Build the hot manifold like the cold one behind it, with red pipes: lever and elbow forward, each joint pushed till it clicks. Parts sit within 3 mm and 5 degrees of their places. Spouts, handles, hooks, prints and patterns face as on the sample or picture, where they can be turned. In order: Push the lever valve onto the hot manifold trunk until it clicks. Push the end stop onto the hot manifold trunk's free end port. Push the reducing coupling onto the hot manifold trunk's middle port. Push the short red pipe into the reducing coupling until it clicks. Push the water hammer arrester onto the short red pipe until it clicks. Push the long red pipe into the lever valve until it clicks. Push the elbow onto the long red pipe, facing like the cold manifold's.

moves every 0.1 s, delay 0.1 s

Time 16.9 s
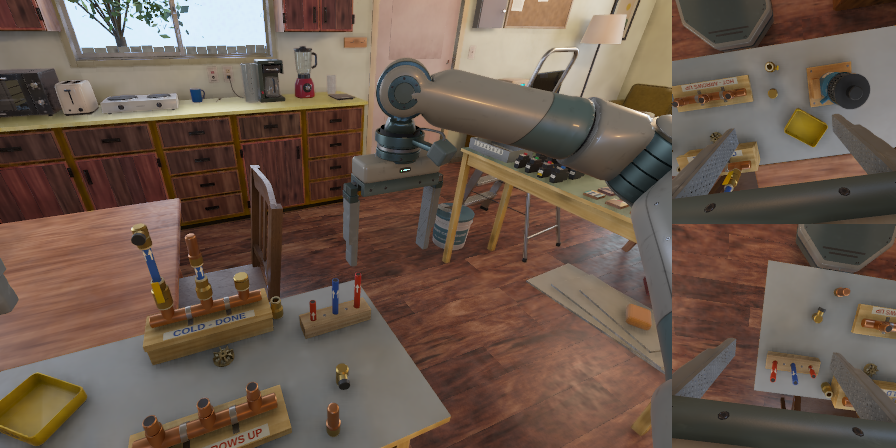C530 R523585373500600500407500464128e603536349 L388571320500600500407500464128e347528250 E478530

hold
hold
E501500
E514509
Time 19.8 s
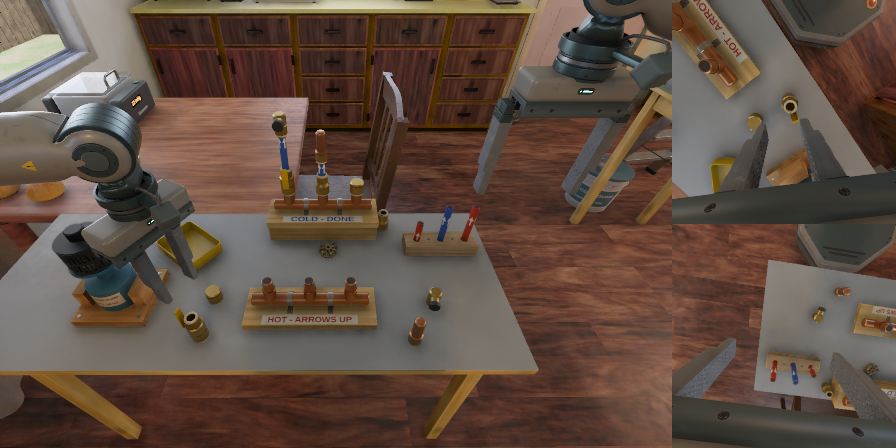C544 R573581356500600500400500501128e638532304 L434622335499600500461500408044e356545304 E500543

L503525488501487499500
R500499499
L501504497500498500500
hold
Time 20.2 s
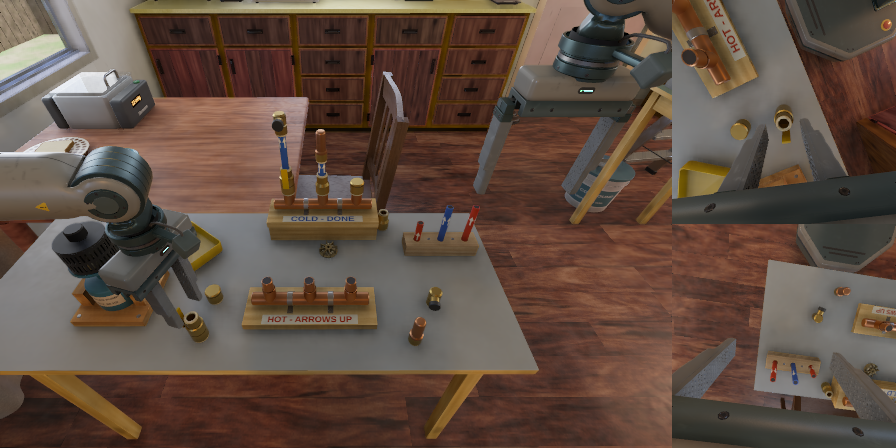C544 R573581356500600500400500501128e638532304 L435628332500600501472500404044e356547304 E500543

hold
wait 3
L499499499
hold
hold
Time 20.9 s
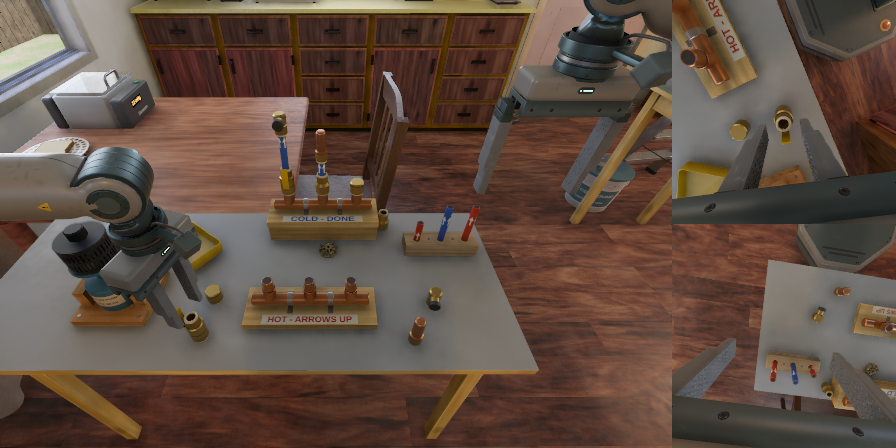C544 R573581356500600500400500501128e638532304 L435628332500600500472500404044e356547304 E500543

hold
hold
L500508499
L501517500
L501525499
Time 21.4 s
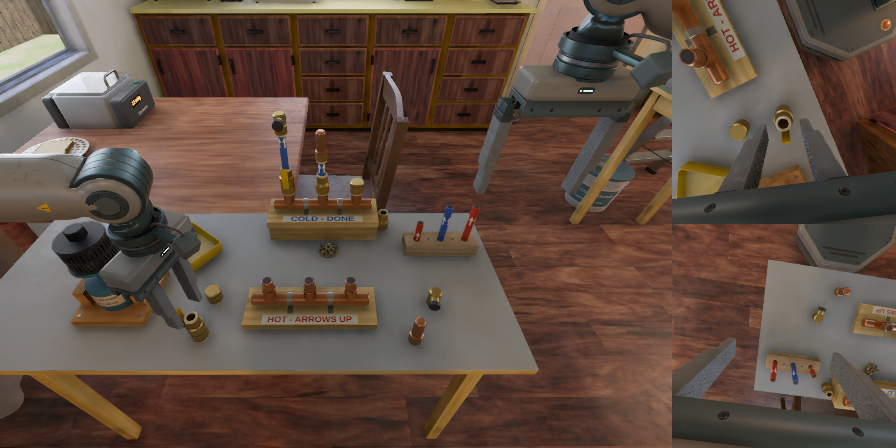C544 R573581356500600500400500501128e638532304 L435630332500600500472500404044e356548304 E500543

L500527499
L500520499
hold
L500504499
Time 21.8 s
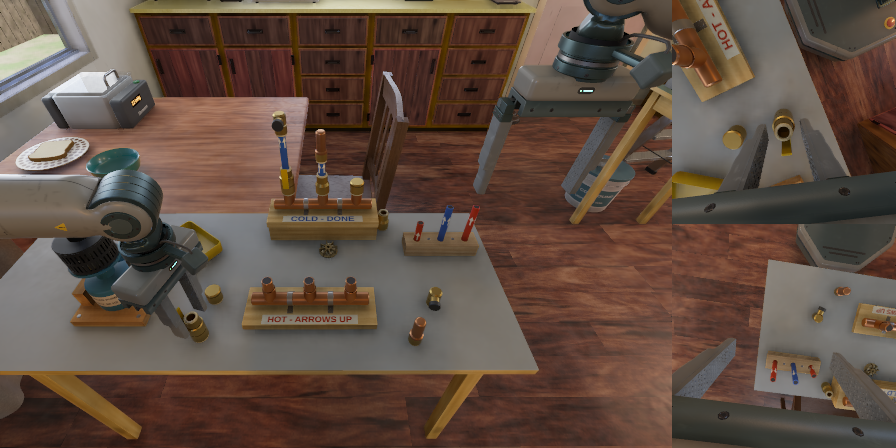C544 R573581356500600500400500501128e638532304 L435637332500600500471500404044e357552305 E500543

hold
hold
hold
L500499499500500500460
L500499499500500500460
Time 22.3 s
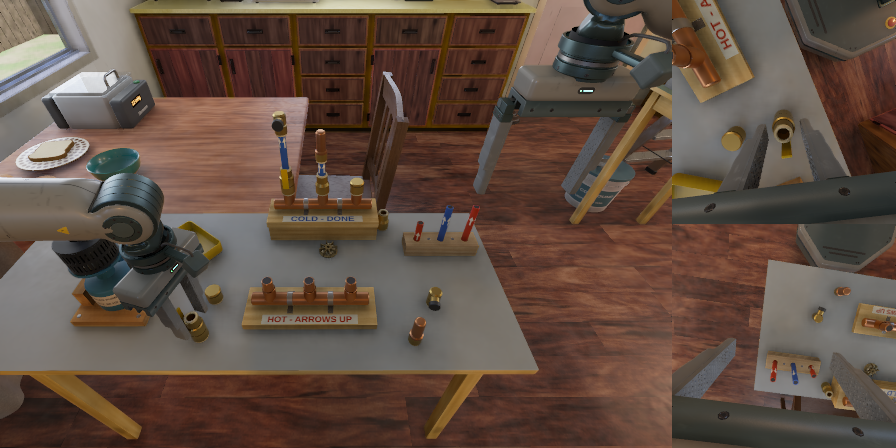C544 R573581356500600500400500501128e638532304 L435637332500600500471500404044e357553305 E500543

L500499499500500500467
hold
L500498499
L500491500501498500500
L501482500501495500500
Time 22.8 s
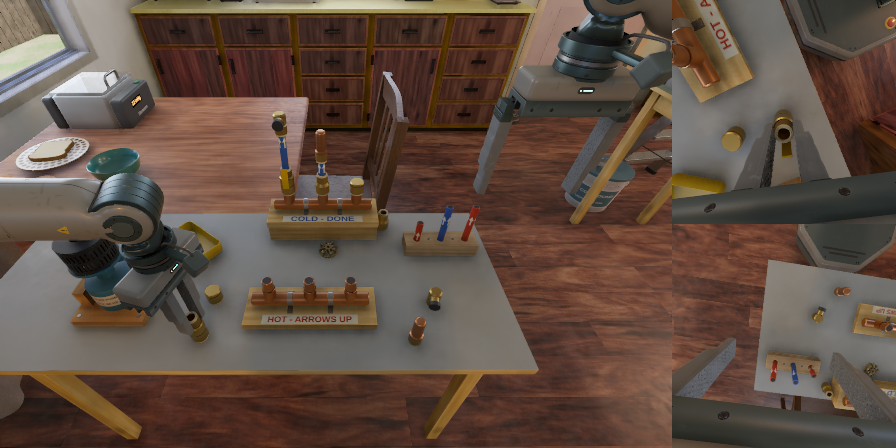C544 R573581356500600500400500501128e638532304 L435637332500600500472500404024e357553305 E500543

L505471502501485500500e502484502
L510465503500475500500e507480507
L515463506500465500500e512478512
L519464508499459500500e514480515
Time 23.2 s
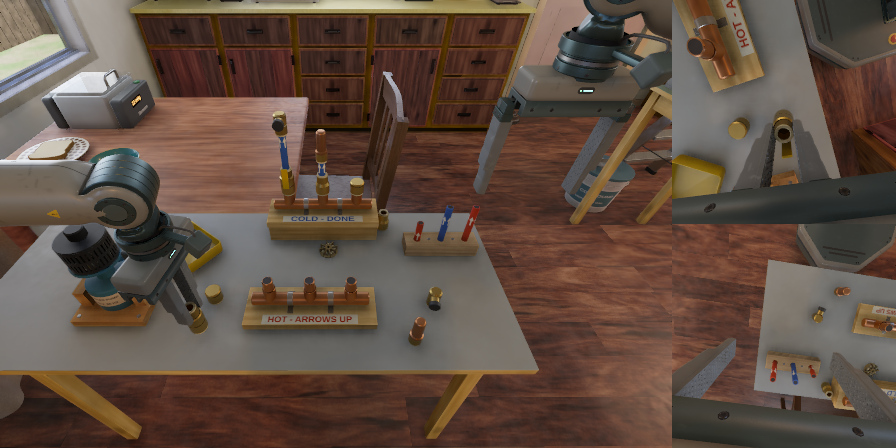C544 R573581356500600500400500501128e638532304 L437628333500600500493500400024e358547306 E500543

L521468509500456500500e517482517
L523471510500455500500e520483519
L524475510500455500500e521483519
L525477511500455500500e521484519
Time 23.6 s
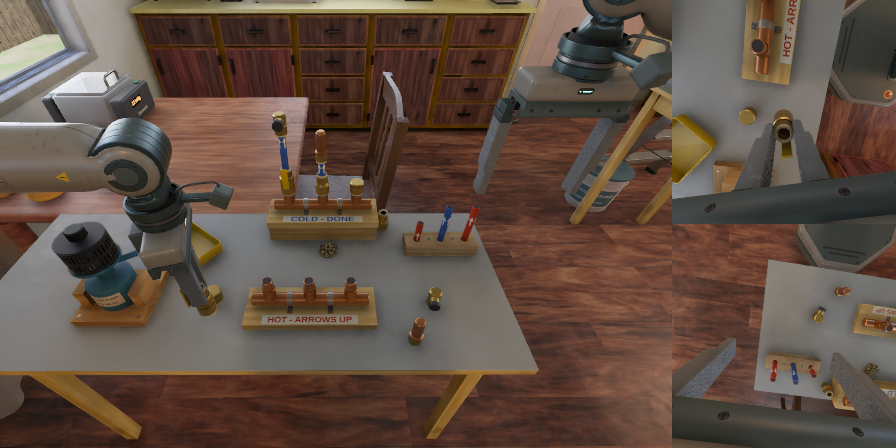C544 R573581356500600500400500501128e638532304 L444619336500600500539500408024e364542311 E500543

L526480511500455500500e523483519
L527482511501455500500
L528484512501455500500
L529485513501455499500
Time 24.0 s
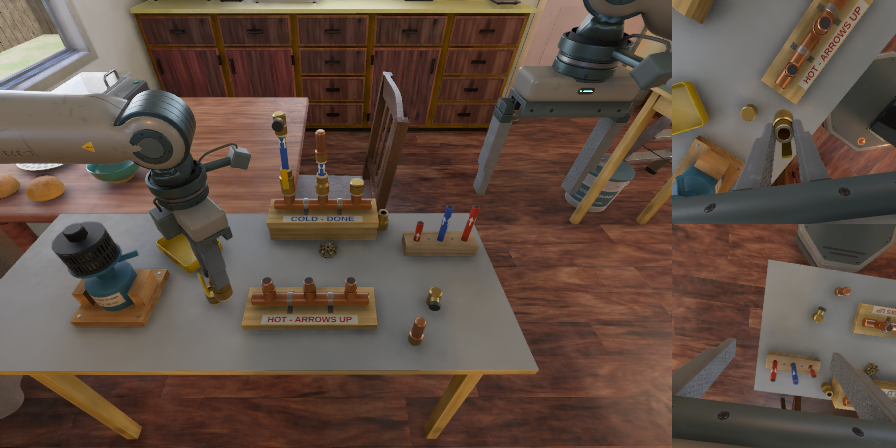C544 R573581356500600500400500501128e638532304 L452613340500600500577500436024e371536317 E500543

L530487514500456499500
L531490514500459499500
L529493513500465500500
L526497512501471500500e526492516
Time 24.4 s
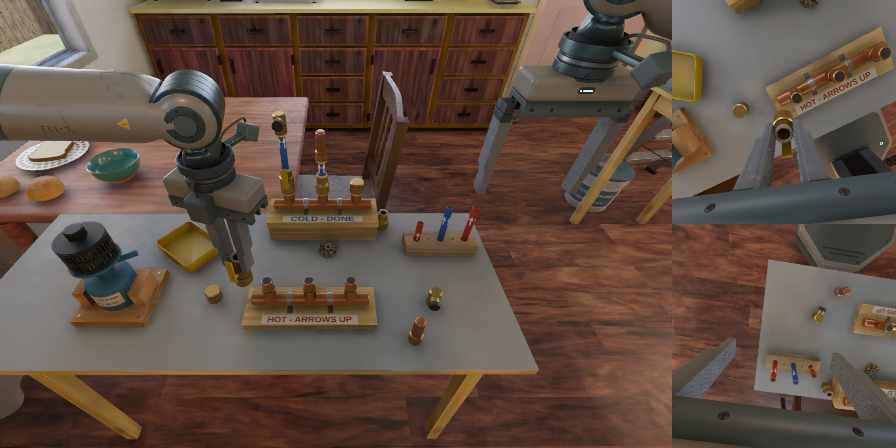C544 R573581356500600500400500501128e638532304 L461610345500600500597500476024e380534323 E500543

L520503509501479500500
L514508506501485500500
L508508503500491500500
hold
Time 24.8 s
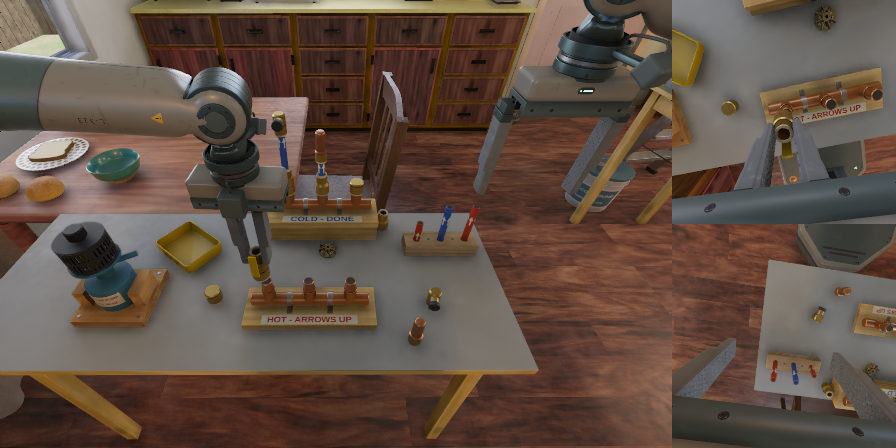C544 R573581355500600500400500501128e638532304 L467612347500600500600500496024e385533326 E500543

hold
hold
hold
L500503499
L500506499500499500500
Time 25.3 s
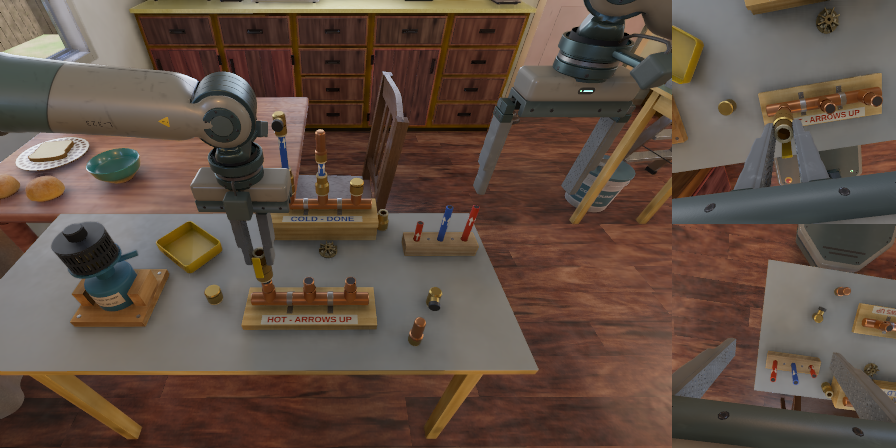C544 R573581355500600500400500501128e638532304 L467612347500600500600500497024e386533327 E500543

L500509499
L500511499
L500513499
L500515499
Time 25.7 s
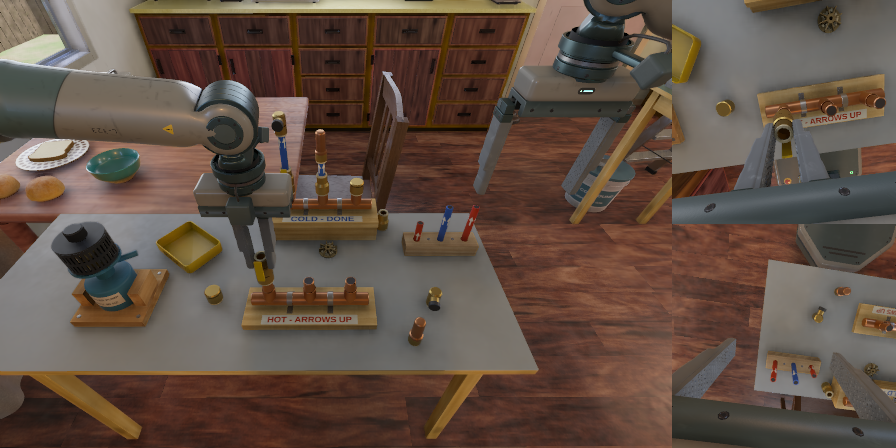C544 R573581355500600500400500501128e638532304 L467616347500600500600500498024e386535327 E500543

L499518499
L499520499
L499520499
L499518499
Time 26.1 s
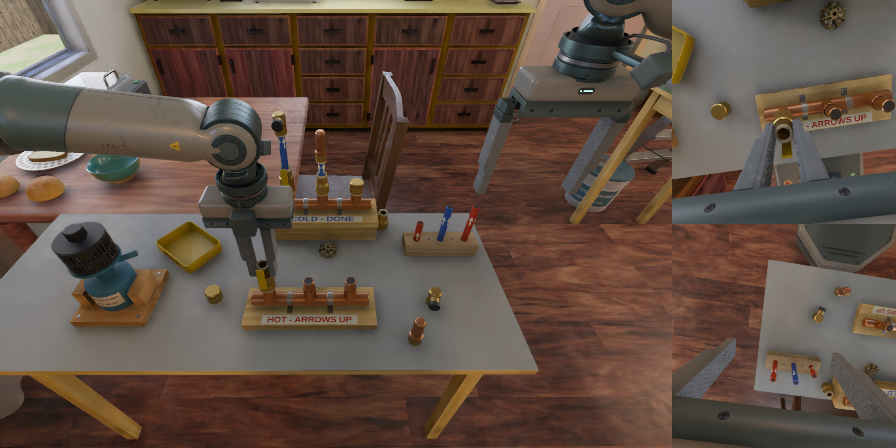C544 R573581355500600500400500501128e638532304 L467621347500600500600500498024e386539328 E500543

L499517500
L499519500
hold
hold
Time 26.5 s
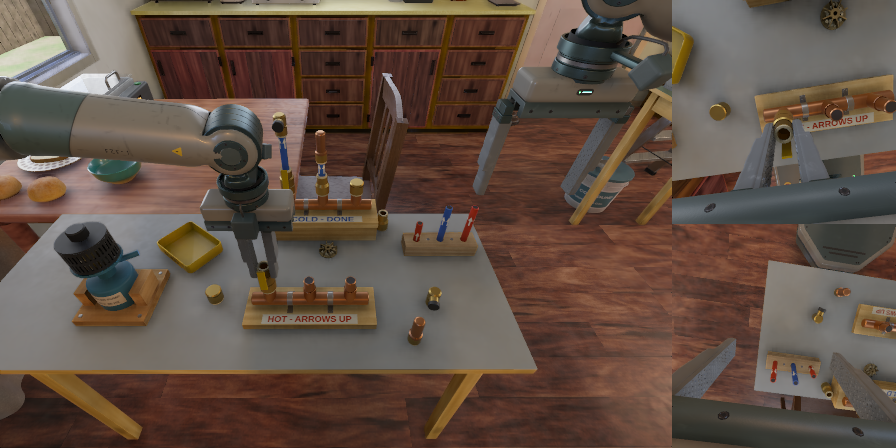C543 R573581356500600500400500501128e638532306 L467622349500600501600500498024e386539330 E500543

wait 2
L499508499
L499500499e501497500
L499498499
hold
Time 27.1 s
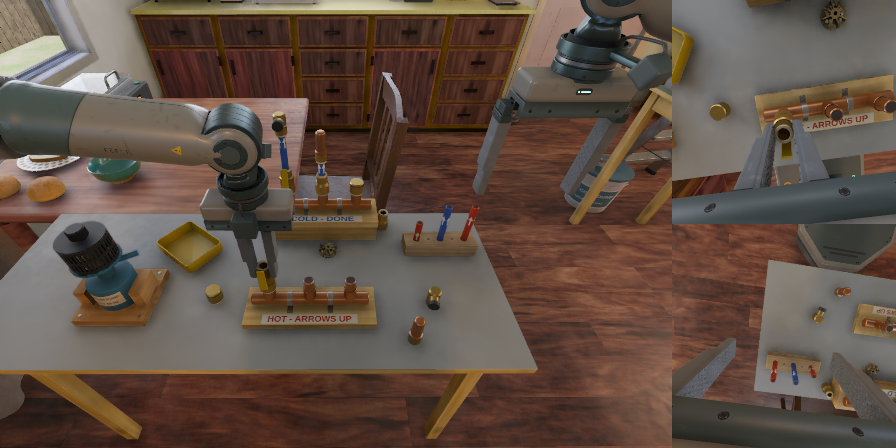C543 R573581356500600500400500501128e638532305 L467621348500600501600500498024e386538328 E500543

hold
hold
hold
hold
L500498500500500500527
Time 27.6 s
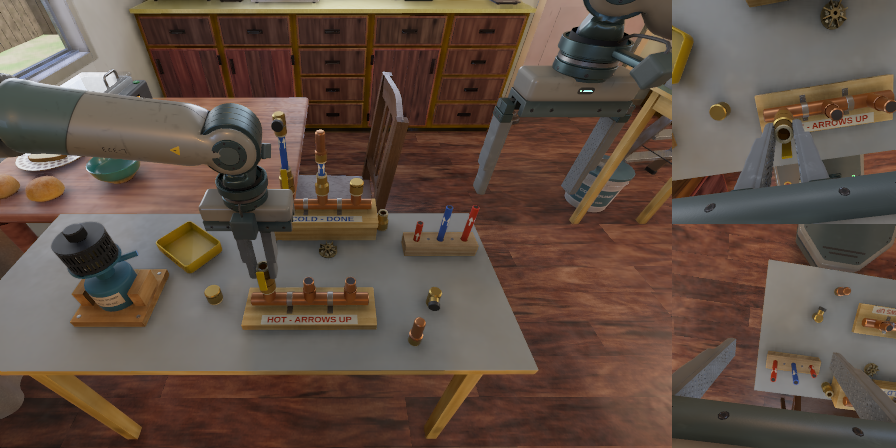C544 R573581356500600500400500501128e638532304 L467622347500600501600500498024e386538328 E500543

L500499500
L500500500
hold
L499502499
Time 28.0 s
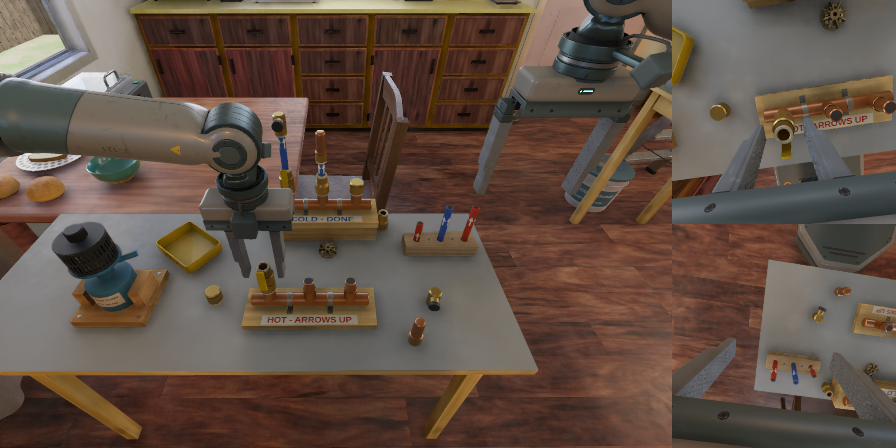C544 R573581355500600500400500501128e638532304 L468622348500600501600500498051e386538328 E500543

L499500499
L499492499
L499481499
L498468499
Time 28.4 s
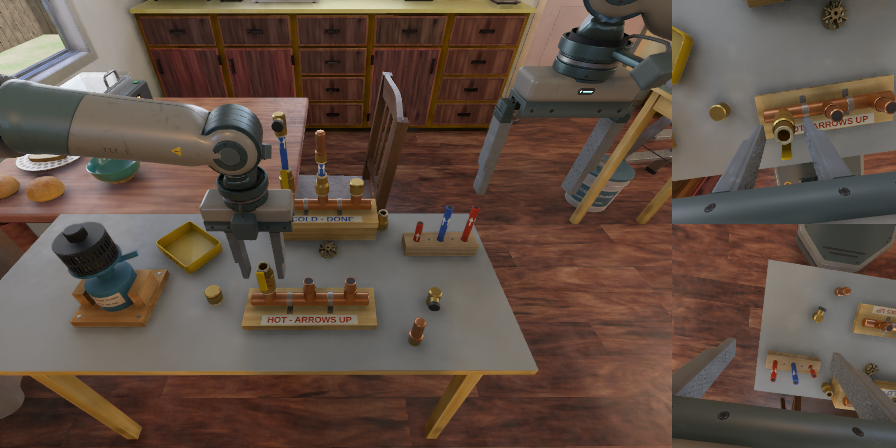C544 R573581355500600500400500501128e638532304 L467621348500600500600500498051e386537328 E500543

L494460499
L479466502
L463478505500502500500
L453496507500513500500e464505476
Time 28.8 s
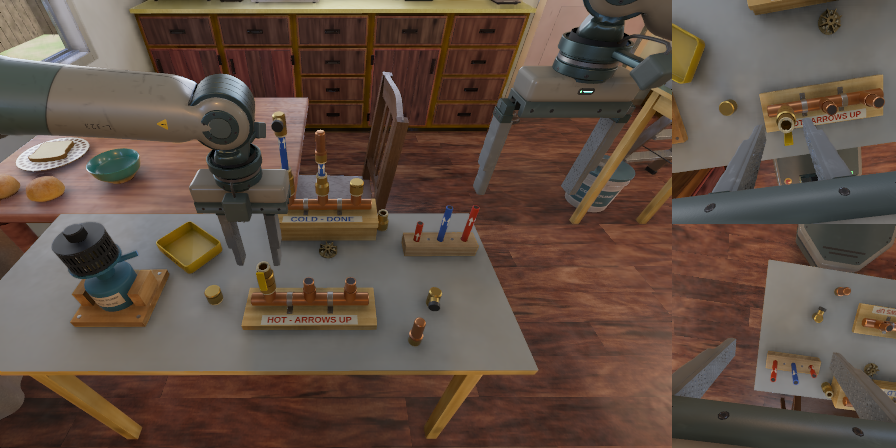C544 R573581355500600500400500501128e638532304 L463610348500600501600500498051e381533324 E500543

L451510507500526500500e465513477
L457519506500537500500
L465523505500543500500
L472525504500546500500
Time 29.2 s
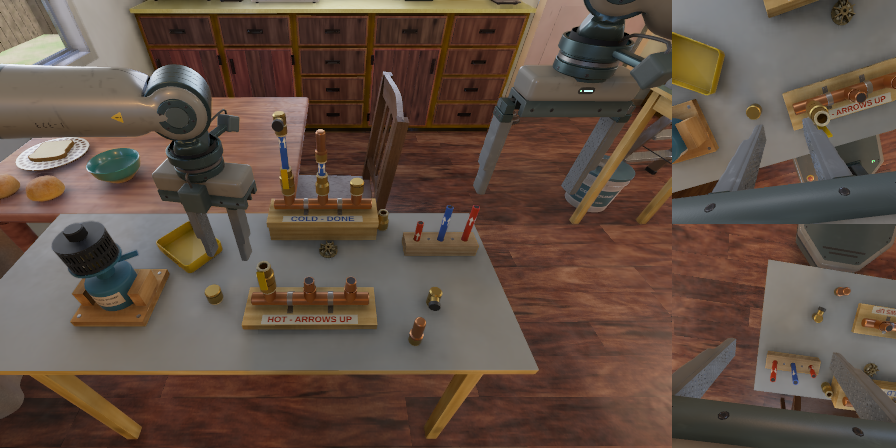C544 R573581356500600500400500501128e639532304 L451613351500600500596500473051e371537317 E500543

L477526503500547501500
L480527502500547501500e489519494
L482528502500547501500e491517495
L484529501500548500500e492516495
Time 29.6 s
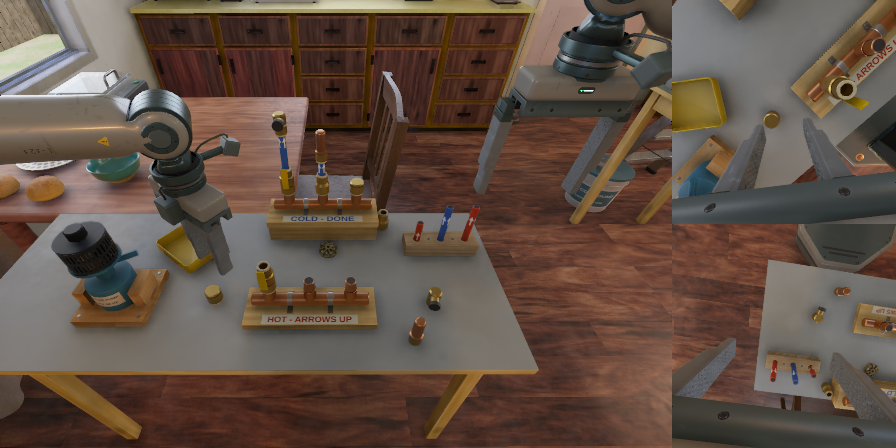C544 R573581356500600500400500501128e638532304 L443621352500600500571500430051e367543315 E500543

L486531501500548500500
L487533501501546500500
L489534501501543500500
L491531501501535500500
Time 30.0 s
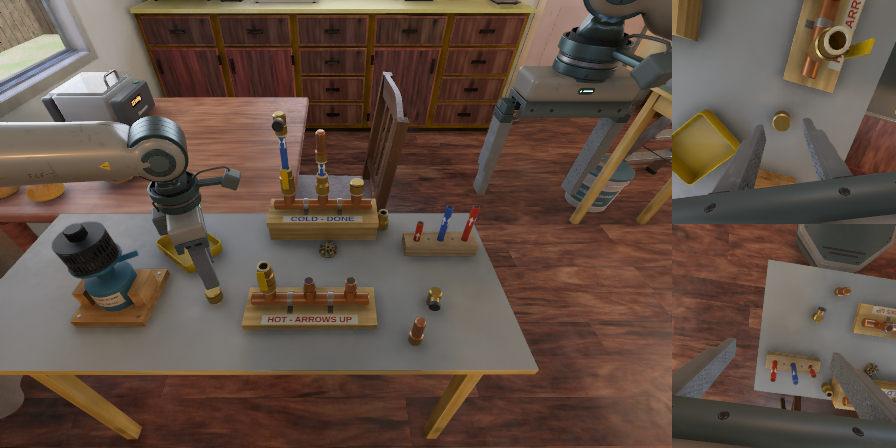C544 R573581356500600500400500501128e638532304 L439631353500600500529500404051e365549313 E500543

L494526500500526500500
L497517500500516500500
hold
hold
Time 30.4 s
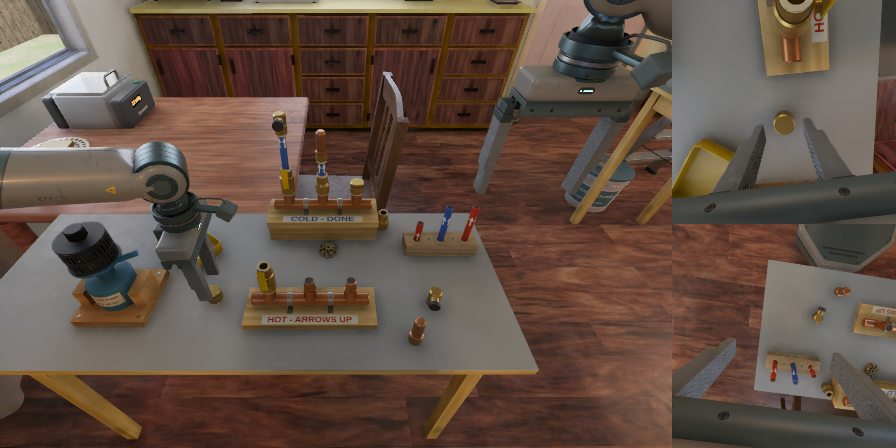C544 R573581356500600500400500501128e638532304 L437639353500600500500500400051e364553313 E500543

hold
hold
L500507498
L501515498
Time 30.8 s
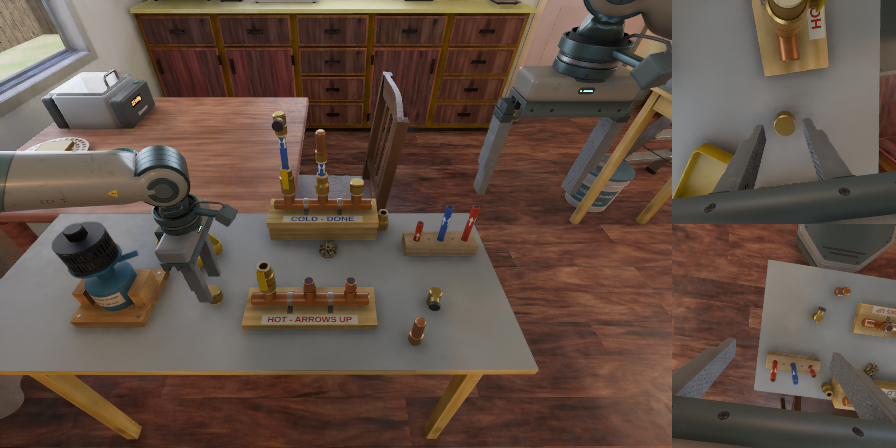C544 R573581356500600500400500501128e638532304 L437640353500600500499500400051e364553313 E500543

L500522498e504510504
L500523499e504510505
L500517499
hold
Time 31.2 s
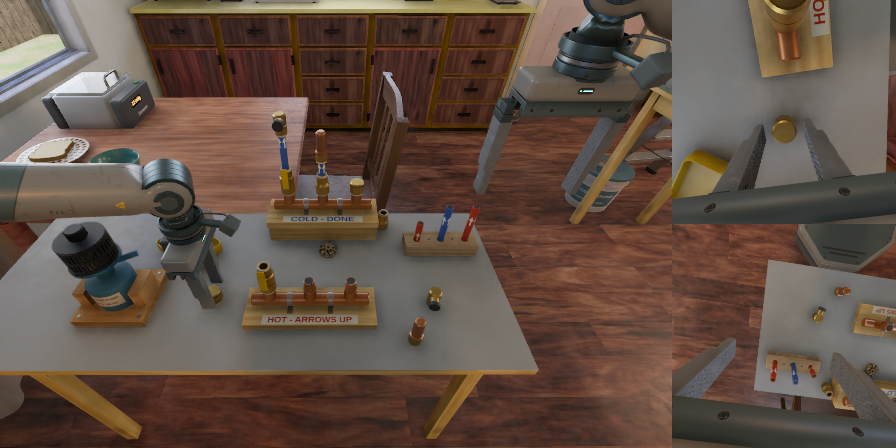C544 R573581356500600500400500501128e638532304 L437646353500600500500500400051e365556314 E500543

hold
hold
hold
L500500499500500500460
L500500499500500500460
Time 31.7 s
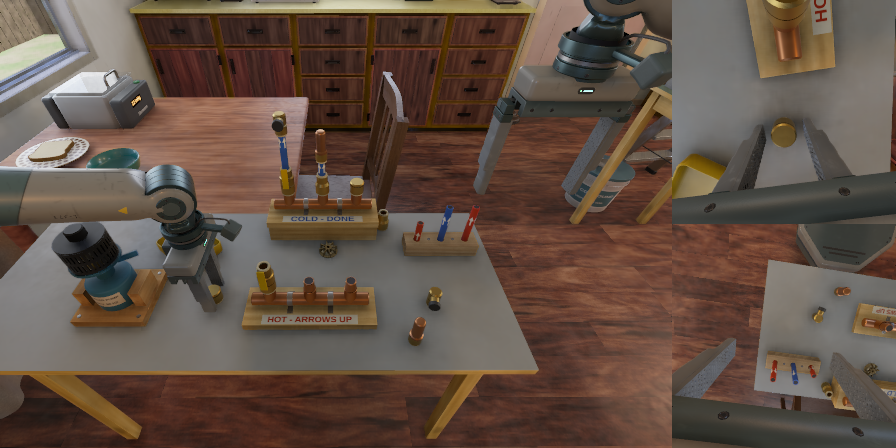C544 R573581356500600500400500501128e638532304 L437647353500600500500500400051e365556314 E500543

L500499499500500500460
L500499499500500500490
L500498499500500500490
L500490499500500500490
L502479499
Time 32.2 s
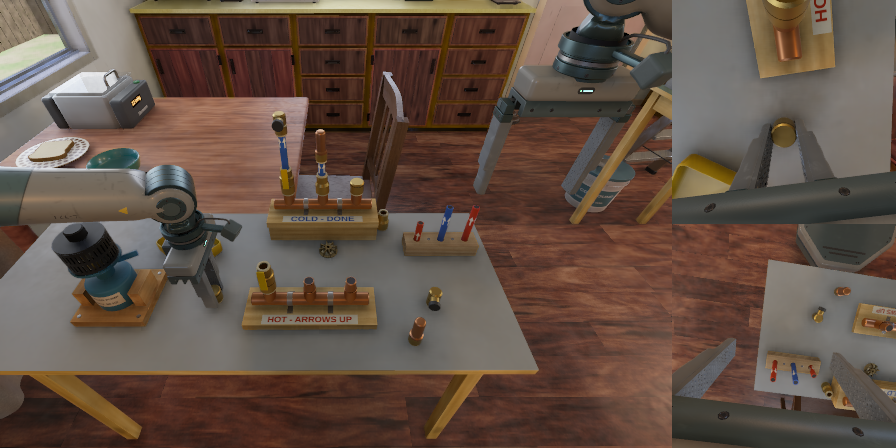C544 R573581356500600500400500501128e638532304 L437647353500600500500500400031e365556314 E500543

L507461499
L513447498
L522437498e512468509
L529433497e518464513
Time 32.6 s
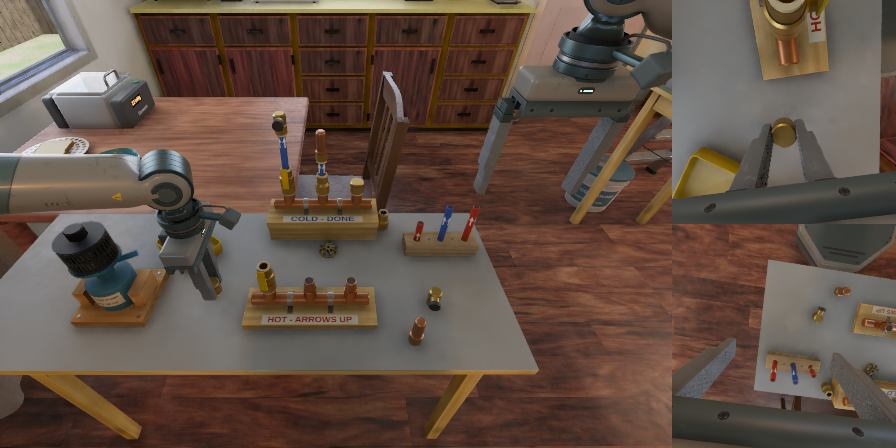C544 R573581355500600500400500501128e639532304 L439636353500600500500500400031e366550314 E500543

L538435496e526463518
L545439496e534463522
L553447495
L560455495
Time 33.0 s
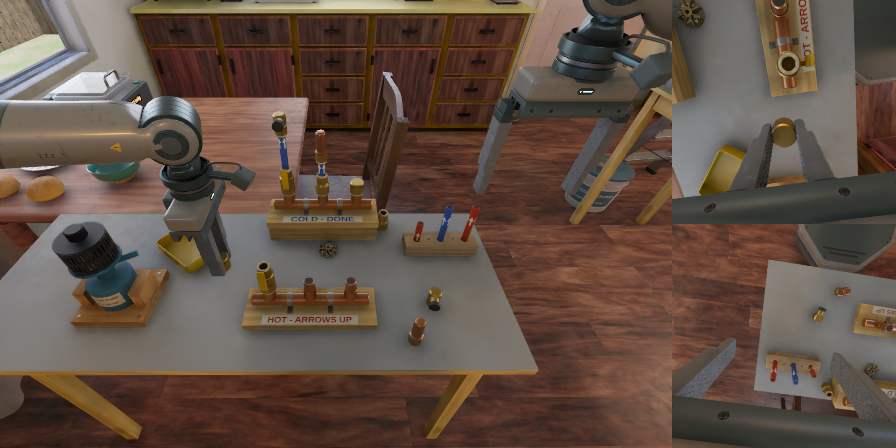C544 R573581356500600500400500501128e638532304 L451617352500600500500500400031e375538320 E500543

L567468494
L572480494
L574493493
L574504493e568498531
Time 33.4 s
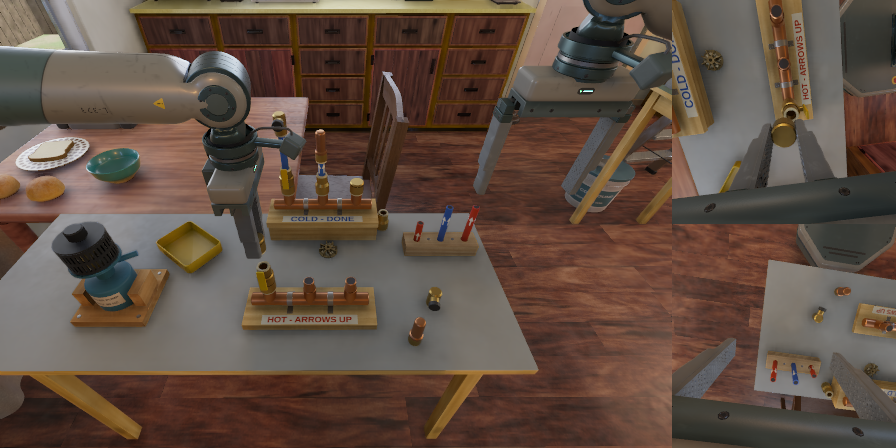C544 R573581356500600500400500501128e638532304 L471607350499600500500500400031e392532330 E500543

L573515494e567504528
L570523494e566509525
L563529494
L554531495
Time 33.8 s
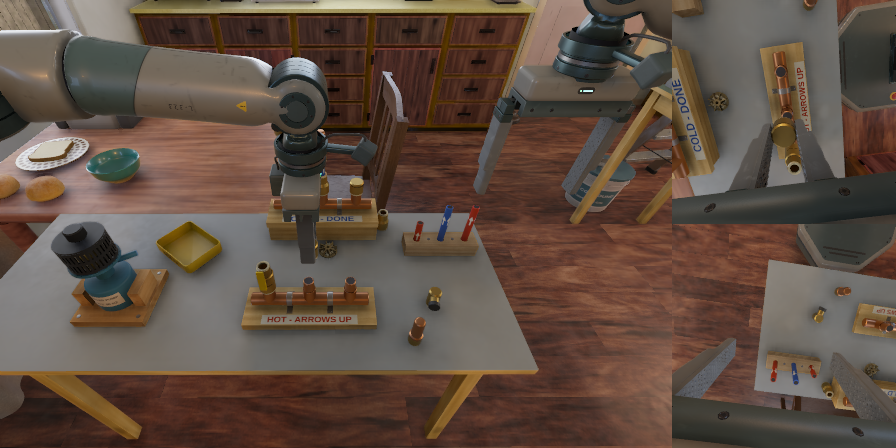C544 R573581355500600500400500501128e638532304 L494611349499600500500500400031e413534338 E500543

L538530496
L523527497
L511518498
hold
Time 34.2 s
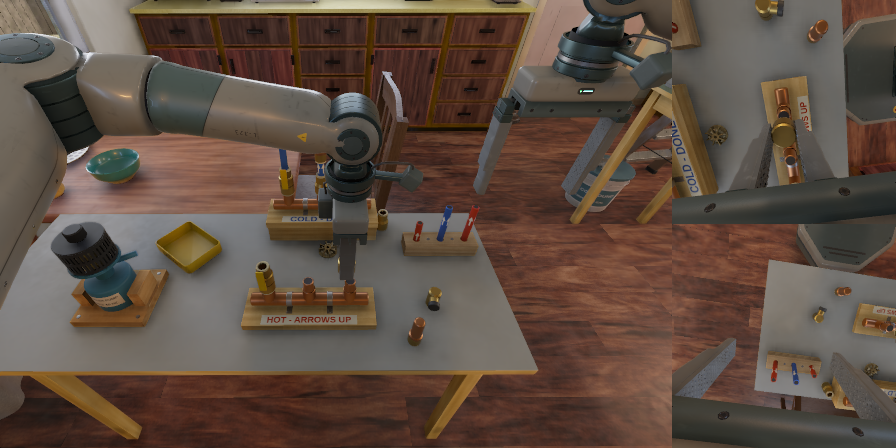C544 R573581355500600500400500501128e638532304 L506622347500600500500500400031e423539341 E500543

hold
hold
hold
L499502499
L498506499
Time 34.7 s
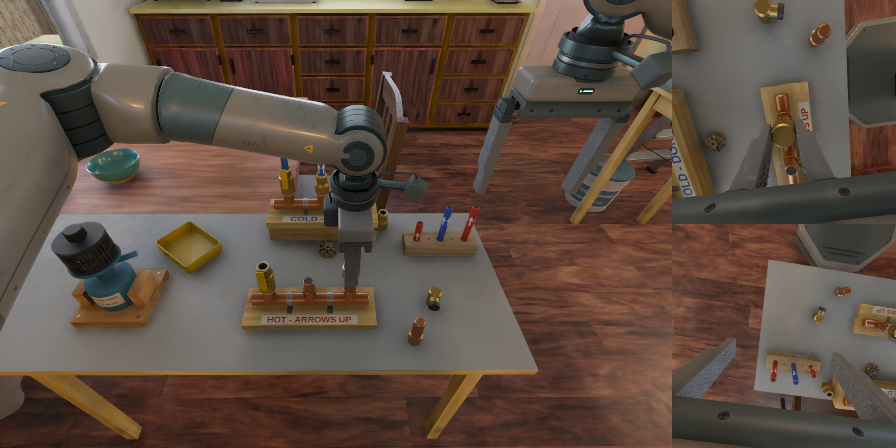C544 R573581355500600500400500501128e638532304 L507622347500600500500500400031e423540341 E500543

L498509499
L499511499
L499513499
L499515499
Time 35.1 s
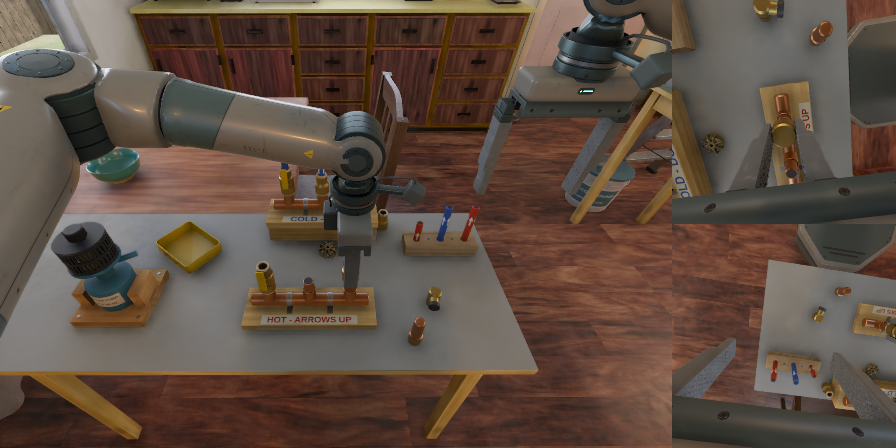C544 R573581355500600500400500501128e638532304 L506625347500600500500500400031e423542342 E500543

L499518499
L499519499
L499519499
L499516499
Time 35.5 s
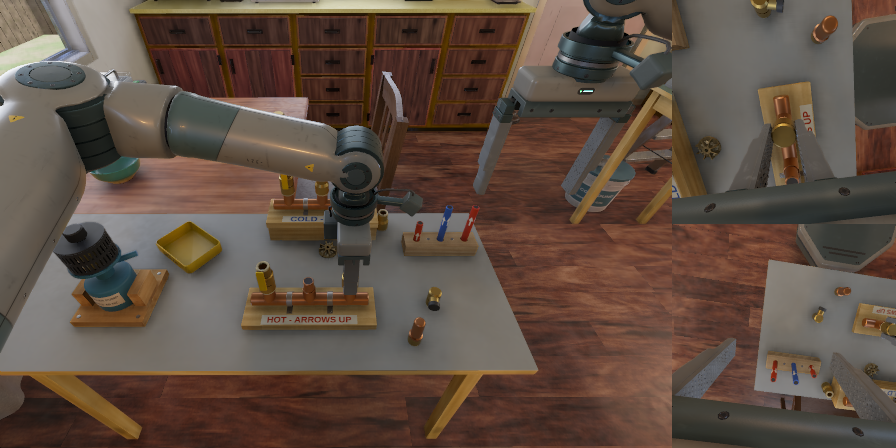C544 R573581355500600500400500501128e638532304 L506631347500600500500500400031e424546342 E500543

L499515500
L499516500
hold
hold
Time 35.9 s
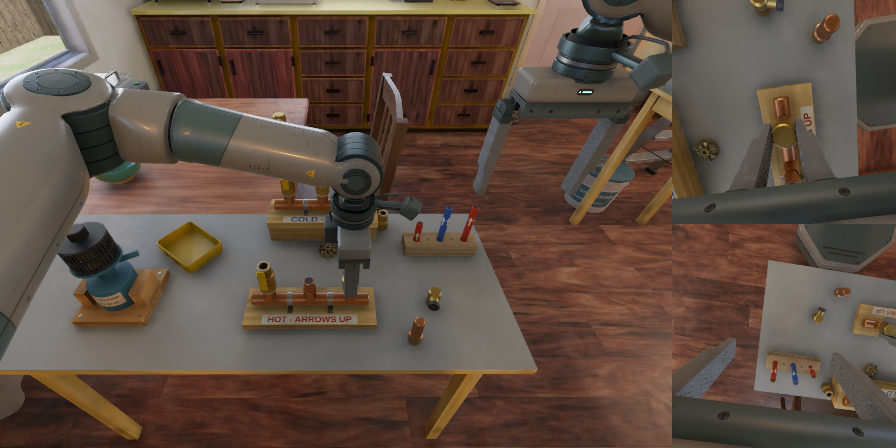C543 R573581356500600500400500501128e638532305 L507632348500600500500500400031e424547343 E500543

hold
hold
L498506499
L498499499
L498498499
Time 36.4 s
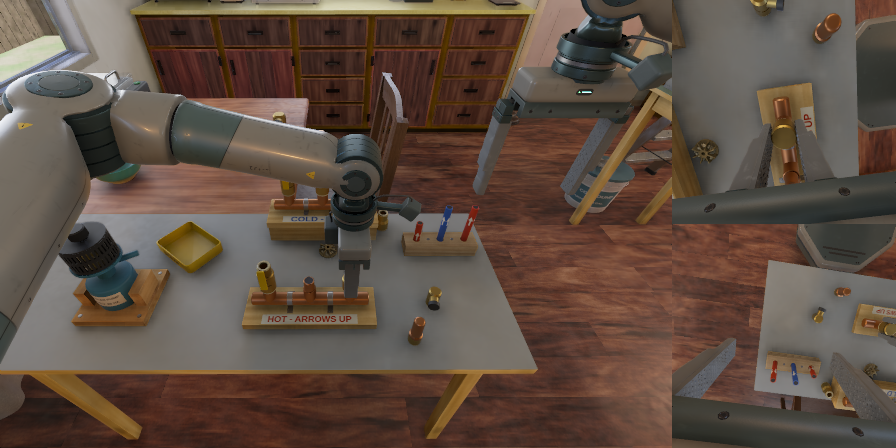C543 R573581356500600500400500501128e638532305 L507632348500600500500500400031e424547343 E500543

hold
hold
hold
hold
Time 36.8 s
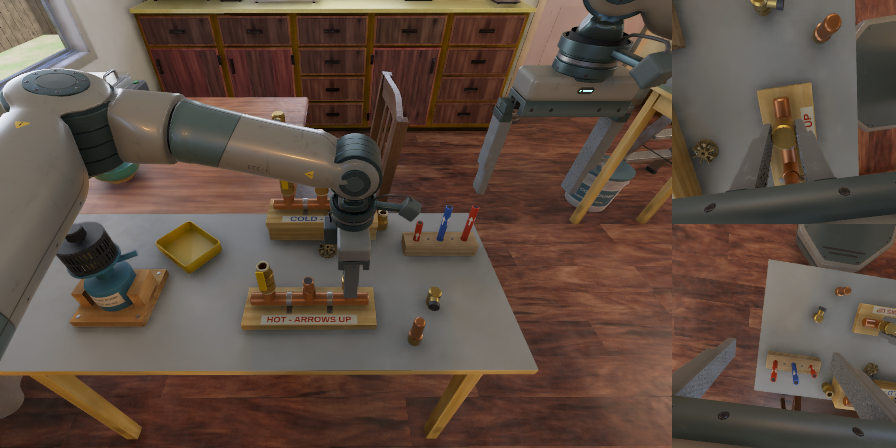C544 R573581355500600500400500501128e638532304 L506632347500600500500500400030e423546342 E500543

hold
R497500500500499500460 L499498500500501500515
R496501502500498500460 L499499500
R494502504500498500460 L499500499
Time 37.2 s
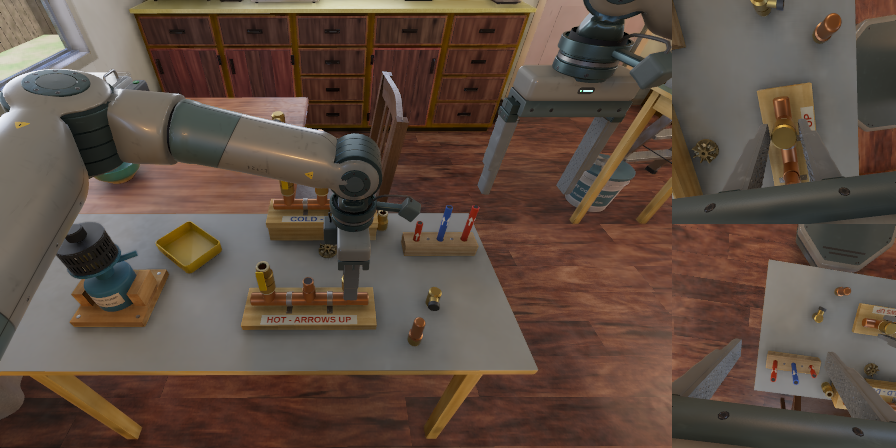C544 R573581356500600500400500500088e638532304 L506632348500600500500500400046e423546342 E500543

R494502505500497500460 L499502499
R494502505500497500471
R494502505
R494502504500497500500 L499492499
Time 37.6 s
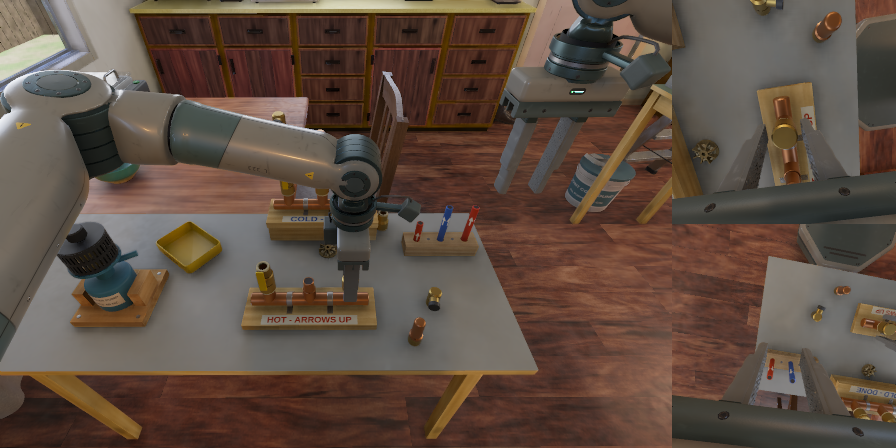C544 R571582358500600500400500497044e636532306 L506633348500600500499500400045e423547342 E500543

R492504506500496500500 L499482499
R482514518500487500500 L496469499e496479497
R471526531501476500500 L490461498
R462538542501465499500 L473458498
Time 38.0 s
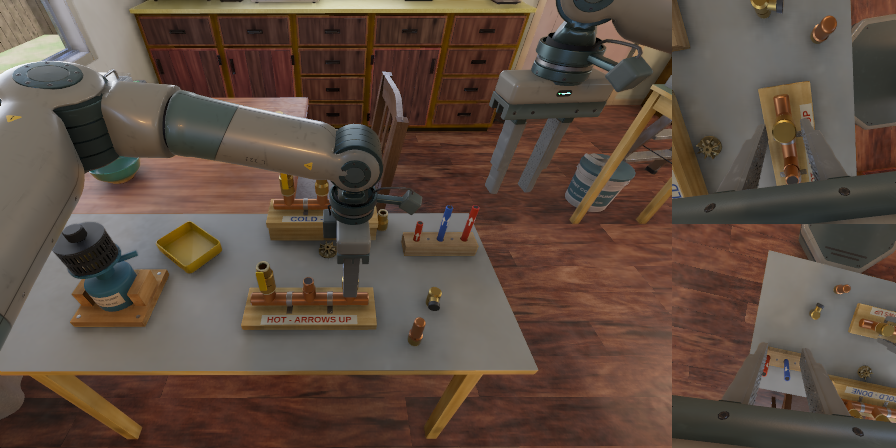C544 R567586362499600500401499486044e632534311 L506626348500600500499500400045e422542342 E500543

R458544547501458499500 L454460497
R457546547501454500500 L437463497
R459545545501452500500e454525537 L428465495500501500500
R460545543501451500500e453524534 L423467495500508500500
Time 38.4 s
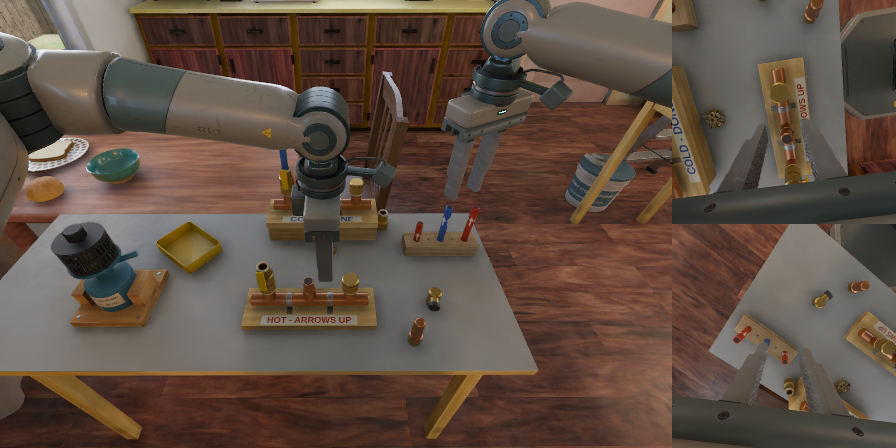C544 R555600377500600499418499443044e620541323 L490614347501600501499501400045e406535336 E500543

R462545543501451500500e451524532 L421468494500517501500
R460546544501451500500e450526529 L420470495499528501500
R459547546502452500500 L420471495499536501500
R458547547502454500500 L422473495499541501500
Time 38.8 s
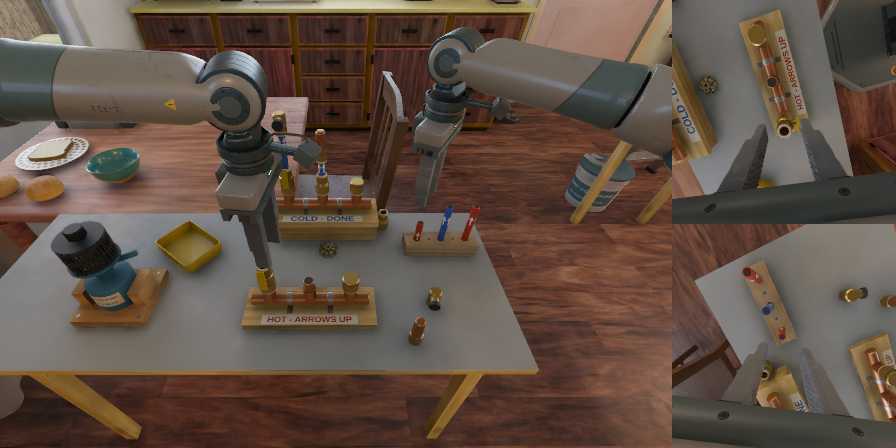C544 R541616392500600499463499407044e605549333 L463604346501600500470500404045e383532325 E500543

R459546547502459500500 L424474495500544501500e441503455
R465538540501468500500 L427475495500545501500e446504454
R474529530501477500500 L429476495500545501500e451505454
R485517518 L430477495500546501500e455507454
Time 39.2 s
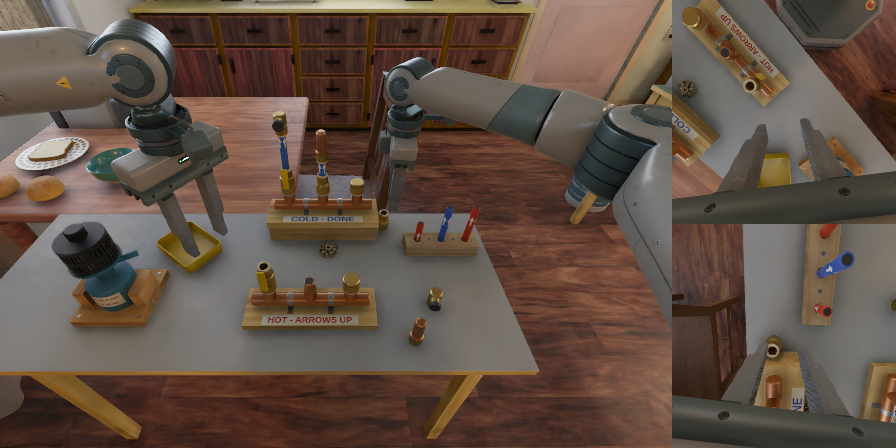C544 R532627404500600499494499400044e587556339 L443597345501600500434501424045e365533310 E500543

L430477495500546501500
L427479495500546501500
L425480495500545501500
L424483495500541501500
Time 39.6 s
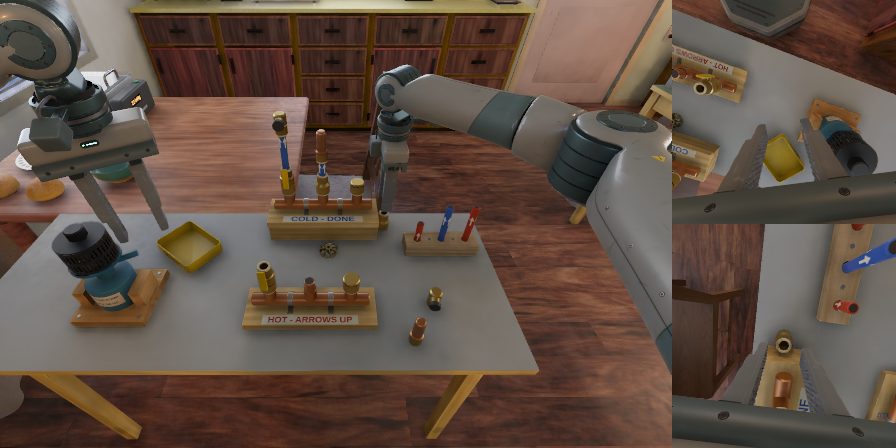C544 R530629406500600500499500400044e584558340 L421590344501600500407501464045e352537295 E500543

L428487495500536501500
L441493496500527501500e480510466
L456498497500518501500
L475500498500510501500
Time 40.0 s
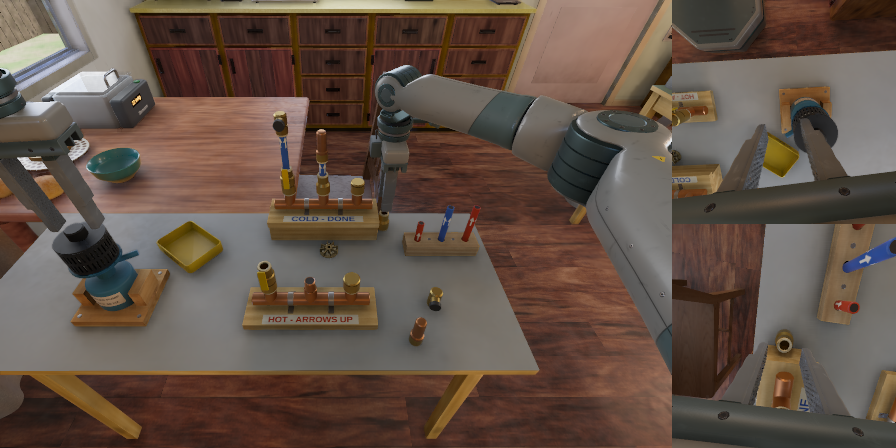C544 R530629406501600500499500400044e584558340 L399588343501600500400501498045e344541282 E500543

hold
L496500499500502501500
hold
hold
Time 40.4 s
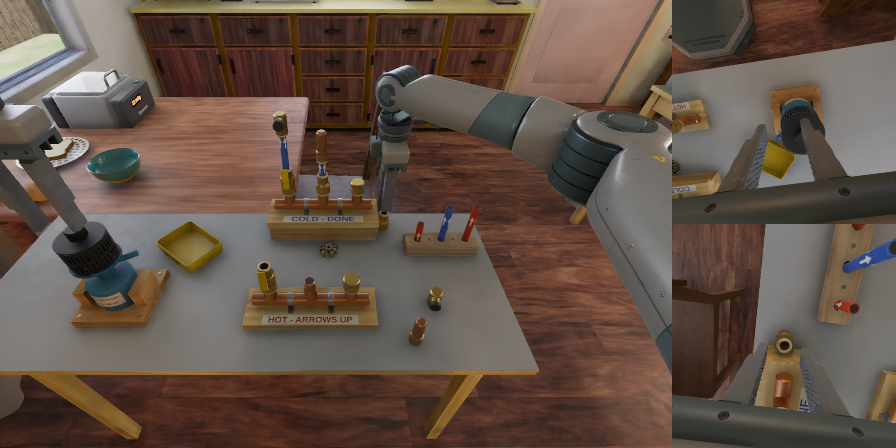C544 R530629406500600500499500400044e584558340 L397588343500600500400500501045e343541281 E500543

L501499499
hold
hold
L503498499
hold
L503498499
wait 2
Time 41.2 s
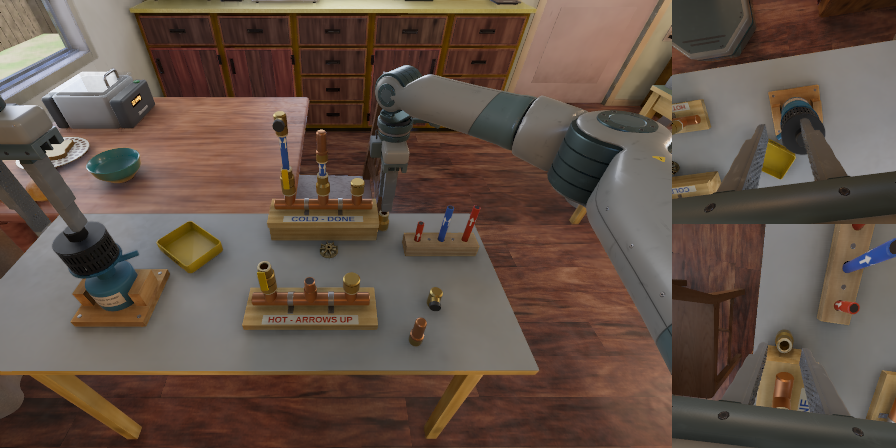C544 R530629406500600500499500400044e584558340 L398588343500600500400500500045e343541281 E500543

hold
R501505499
R501512499
R501523499
R501530499
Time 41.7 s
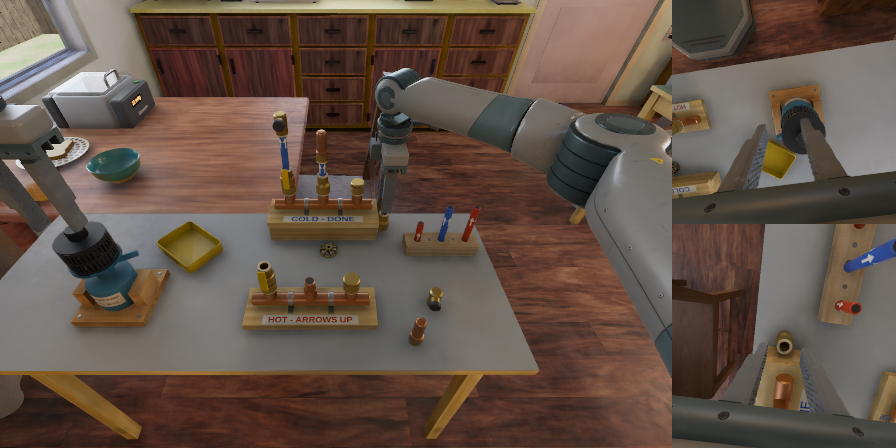C544 R530632406500600500499500400044e584559340 L398588343500600500400500501045e343541281 E500543

R501530498
R501525499
R501516498
hold
